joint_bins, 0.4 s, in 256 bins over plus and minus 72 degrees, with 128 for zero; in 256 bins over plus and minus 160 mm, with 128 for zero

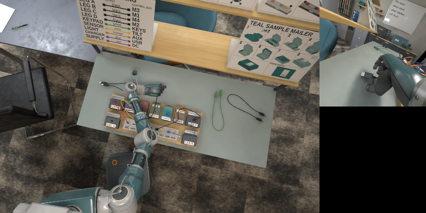R joints 41 19 -44 47 -20 -96 128, 610 -375 884, 19 -46 -87, -23 -88 41, 16, tips 17 25 106, 17 69 108, 7 43 74, -10 40 66, -21 39 59. Torso joints 847. Base. Camera 274 -340 2155, 16 -1 -99, -12 -99 -1

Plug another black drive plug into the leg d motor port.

130 124 128 116 127 135 131 42 128 128 128 128 128 128 128 128 128 128 128 128 128 128 128 128 128 128 128
